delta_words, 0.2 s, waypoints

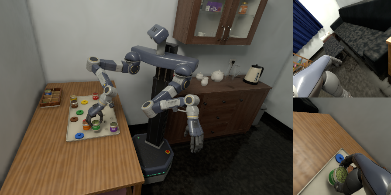R -273 732 869, 1 100 0, -88 1 -48, 43, tips 15 16 124, 24 75 126, 6 75 126, -10 40 61, -21 40 55. L 299 671 684, 0 100 0, -18 -1 98, 96, tips 15 12 123, 21 -106 124, 4 -106 125, -13 -107 122, -28 -104 102. Base. Camera 817, 4 50 86, 100 -9 0

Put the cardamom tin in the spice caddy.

R left 10 up 40 away 10 cw 1 close 14t501518497i499491498m500490497r500501497l500500498 L right 0 cw 1 B500500500
